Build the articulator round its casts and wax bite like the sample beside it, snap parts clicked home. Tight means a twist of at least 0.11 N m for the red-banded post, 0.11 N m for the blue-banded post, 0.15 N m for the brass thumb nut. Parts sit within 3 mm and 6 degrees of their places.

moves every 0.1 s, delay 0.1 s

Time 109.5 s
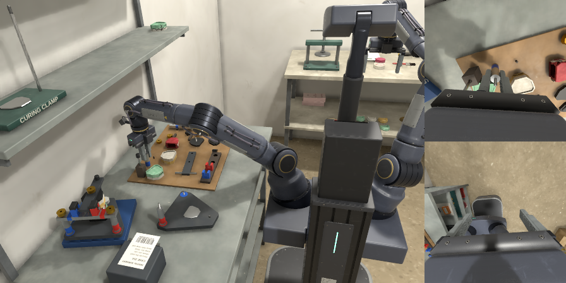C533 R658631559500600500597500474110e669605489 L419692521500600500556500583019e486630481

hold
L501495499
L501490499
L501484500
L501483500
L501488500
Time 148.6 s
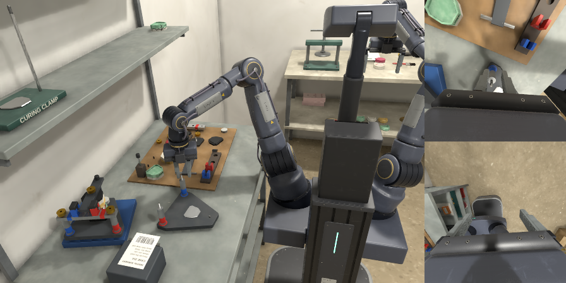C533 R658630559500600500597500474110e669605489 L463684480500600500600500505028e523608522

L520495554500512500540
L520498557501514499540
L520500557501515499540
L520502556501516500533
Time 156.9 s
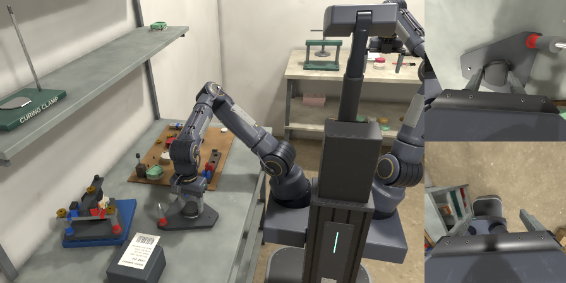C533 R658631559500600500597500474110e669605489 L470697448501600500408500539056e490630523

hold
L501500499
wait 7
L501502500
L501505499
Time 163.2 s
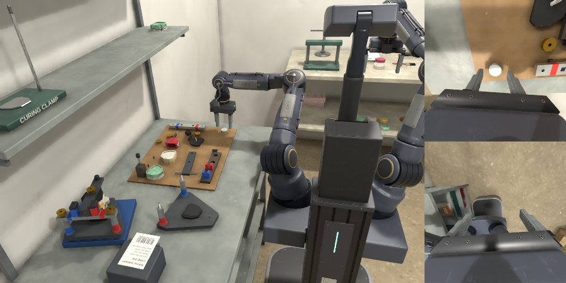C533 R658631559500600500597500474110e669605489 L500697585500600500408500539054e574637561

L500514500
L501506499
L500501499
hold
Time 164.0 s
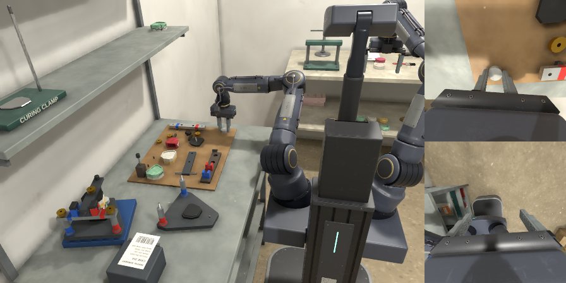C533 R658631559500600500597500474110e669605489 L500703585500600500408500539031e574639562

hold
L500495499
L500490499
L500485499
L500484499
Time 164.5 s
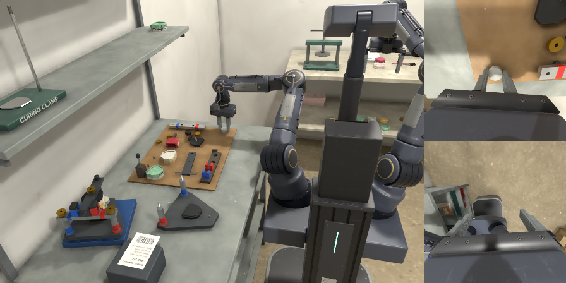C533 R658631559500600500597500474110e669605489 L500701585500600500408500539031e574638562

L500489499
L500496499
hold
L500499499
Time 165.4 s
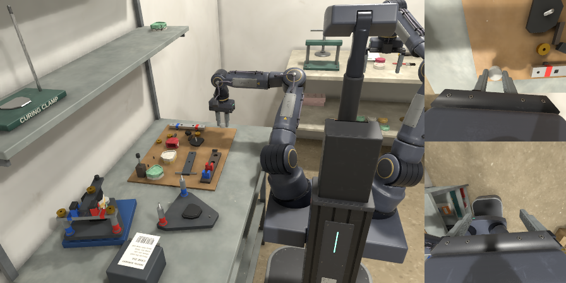C533 R658631559500600500597500474110e669605489 L498693581500600500407500537031e573635560

L483490445499492500500e492489493
L483492440499490500500e489491496
L484494438499489500500e487490496
L486495438500489500500e484489495
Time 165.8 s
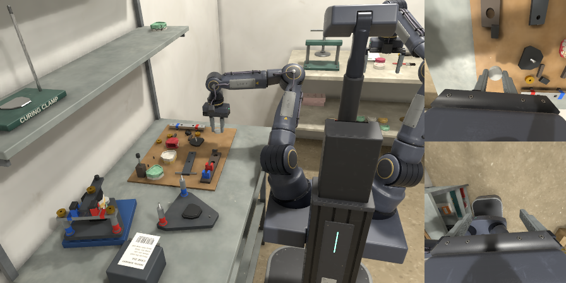C533 R658631559500600500597500474110e669605489 L492689558500600500403500526031e570629556

L487496437500488500500
L487497436499487500500
L488497436499487500500
L489498435499487500500
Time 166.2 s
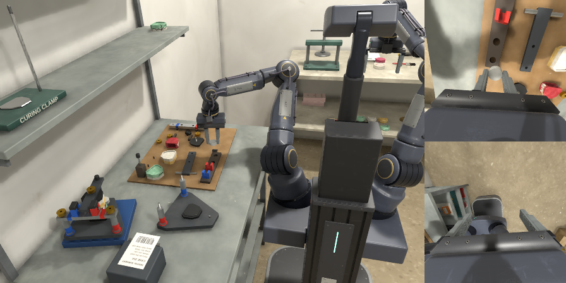C533 R658631559500600500597500474110e669605489 L487687532500600501400500509031e561623553

L491498436499487500500
L492499436499486500500
L493499435499486500500
L494500435499487501500e457492484
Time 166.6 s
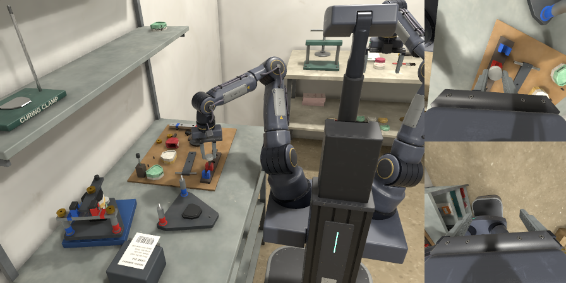C533 R658631559500600500597500474110e669605489 L484686504501600501401501489031e547617548

L495501434499487501500e450498486
L496502435499488500500e446500482
L497502435499489500500e448499472
L499503436500490500500e458494462
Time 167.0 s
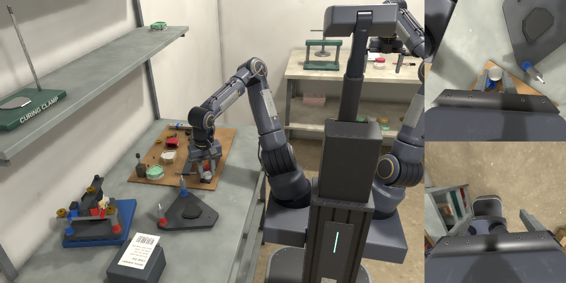C533 R658631559500600500597500474110e669605489 L482687477500600500405501470031e526615539

L500505437500491501500e476485449
L501506444499493501500e498478441
L502509456499495501500e510480445
L501512468499496500500
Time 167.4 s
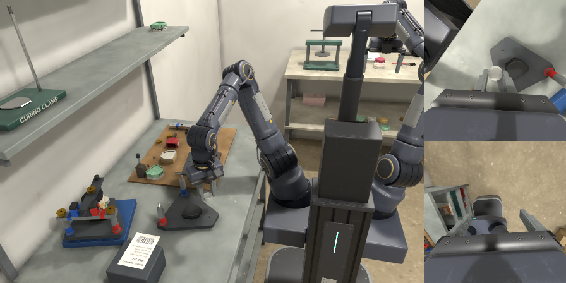C533 R658631559500600500597500474110e669605489 L483689451500600501409501458031e517609517

L500513482
L499511494
L500508500
L500505501
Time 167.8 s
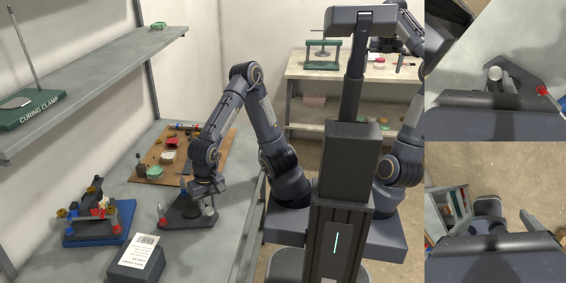C533 R658631559500600500597500474110e669605489 L484695442500600500411500454031e521604503

L500503500
hold
hold
hold
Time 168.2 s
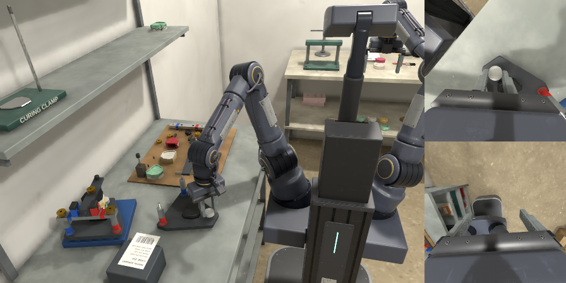C533 R658631559500600500597500474110e669605489 L484696442500600500411500454031e521604502

L500500499
hold
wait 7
L500502500
L500505500
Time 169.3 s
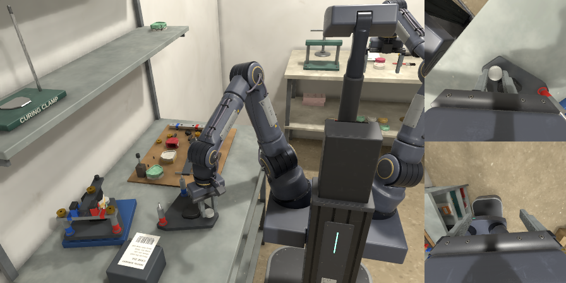C533 R658631559500600500597500474110e669605489 L484697442500600500411500454031e522604502

L501506500
L501505500
L500505500
L500505500
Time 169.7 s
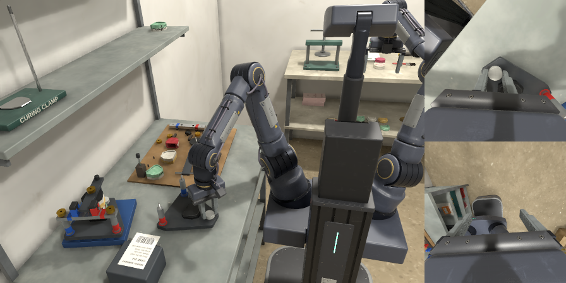C533 R658631559500600500597500474110e669605489 L484699442500600500411500454031e522604500

hold
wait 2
L500503500
L501506500
L501509500
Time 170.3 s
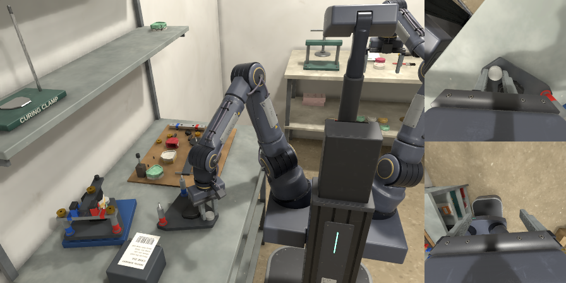C533 R658631559500600500597500474110e669605489 L484700442500600500411500454031e522604499

L500511500
L501512500
L501512500
hold
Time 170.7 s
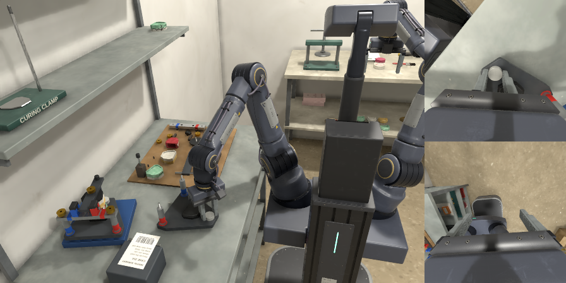C533 R658631559500600500597500474110e669605489 L484701442500600499411500454031e523604498

hold
L501508500
L501505500
L501502500
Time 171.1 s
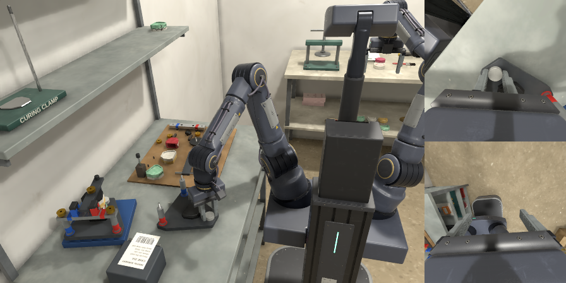C533 R658631559500600500597500474110e669605489 L484701442500600500411500454031e523604497

L500498500
hold
hold
hold
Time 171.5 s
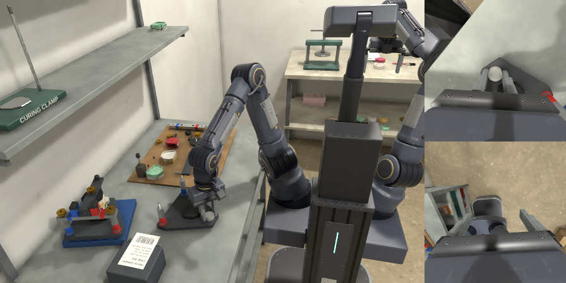C533 R658630559500600500597500474110e669605489 L484701442500600500411500454031e523604498

L500500500
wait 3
L500500500500500500510
L500500500500500500509
hold
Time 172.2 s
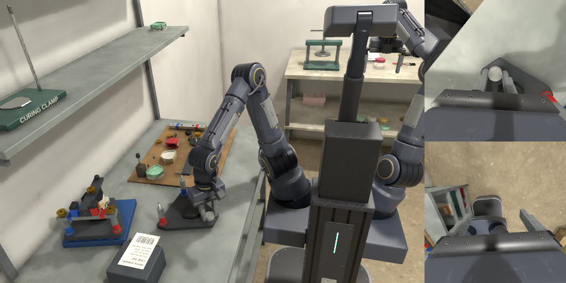C533 R658631559500600500597500474110e669605489 L484701442500600500411500454031e523604498

hold
hold
hold
L501494500500501500500
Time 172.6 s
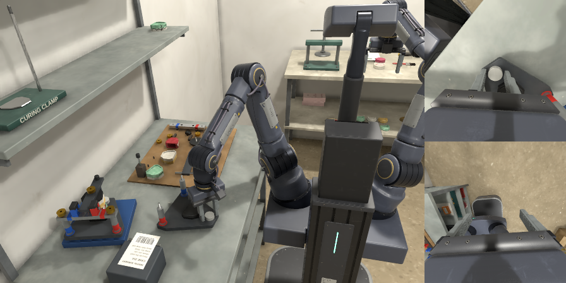C533 R658631559500600500597500474110e669605489 L484701442500600500411500454040e523604498

L500482500500503500500
L497469503500507500500
L491462512501513500500
L484462522501520500540
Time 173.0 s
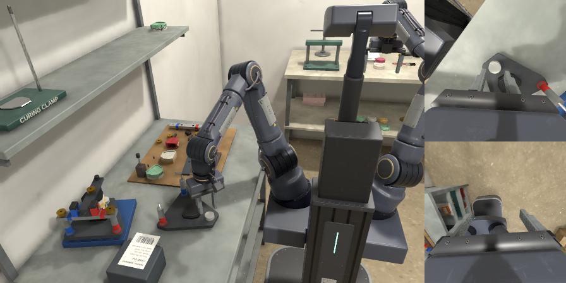C533 R658631559500600500597500474110e669605489 L483691444500600500408500461040e520605505

L476465531500527500540
L470471537500531500540
L467478541500534500540e504504517
L468484540501534500540e507500508
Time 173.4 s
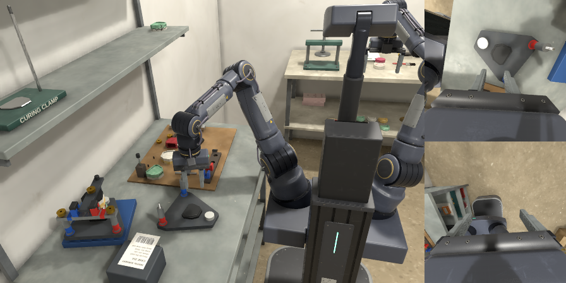C533 R658631559500600500597500474110e669605489 L471677457500600499400500501044e516610520

L468489540501535500531e507499503
L470493538500534500500
L469495538500535500500
L471498536501533500500
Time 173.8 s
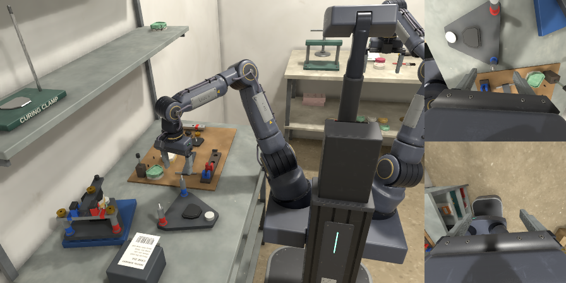C533 R658631559500600500597500474110e669605489 L457673474500600499414501551082e519610522

L476501529501526500500
L481502524501520500500e502491470
L483502521500519500500e503488444
L483502521500518501500e498493427
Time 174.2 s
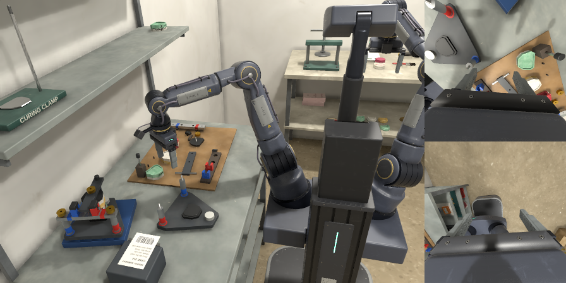C533 R658631559500600500597500474110e669605489 L447674487501600500439501580082e520606512

L482505520501517501500e488504435
L482507520501516501500e479511452
L482508521500516500500e474515464
L481513524500518500500e469519473
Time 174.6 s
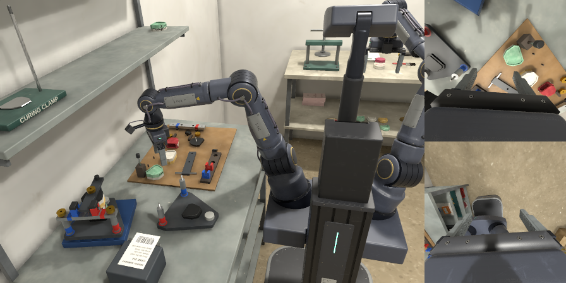C533 R658631559500600500597500474110e669605489 L439676496500600500462500592082e517607485

L478521527500520501500e464524483
L481527524500518501500e469522491
L489528516500514500500
L496523507500509500500
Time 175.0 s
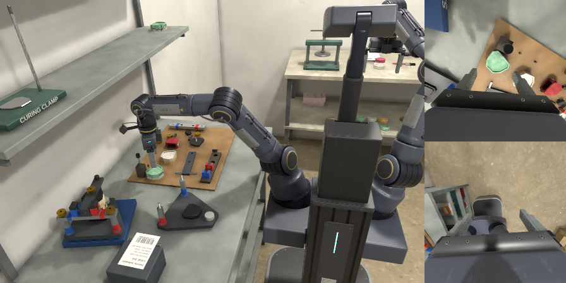C533 R658631559500600500597500474110e669605489 L430686506500600500488500599082e503616476

L499516502
L500509500
L501506499
L501503499
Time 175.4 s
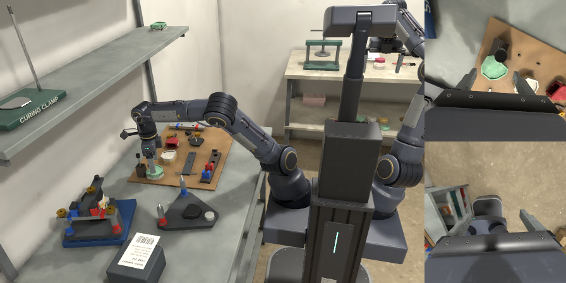C533 R658631559500600500597500474110e669605489 L429693507500600500493500600082e499620475

L501501499
hold
hold
hold
L501507499500500500497
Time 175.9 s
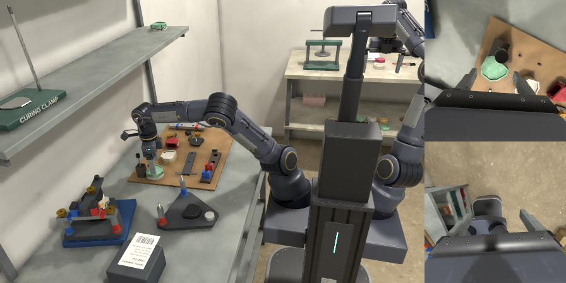C533 R658631559500600500597500474110e669605489 L429693507500600500493500600082e499620475

L501514499500500500497
L501516499
L501512500
L500508500
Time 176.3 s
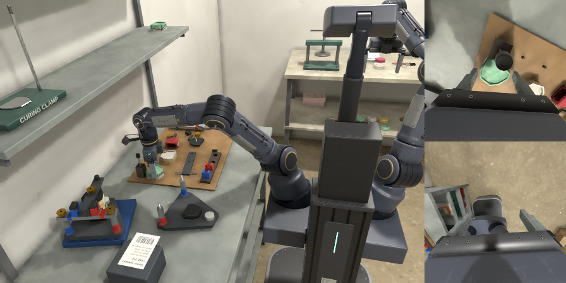C533 R658631559500600500597500474110e669605489 L429699507501600500493500600079e497621474

hold
L501501499
L501500499501500501483
hold
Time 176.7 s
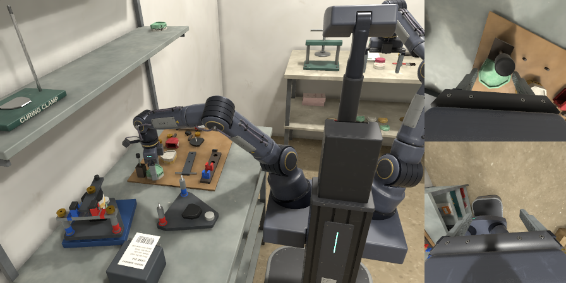C533 R658631559500600500597500474110e669605489 L429701507500600500493500600072e497622473

L501498500500500500500
hold
L500498499500500500494
L500494499
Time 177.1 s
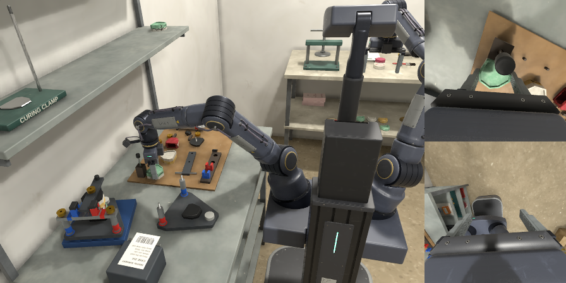C533 R658631559500600500597500474110e669605489 L429701507500600500493500600067e497622473

L501490499
L501485500
L501483499
L501488499
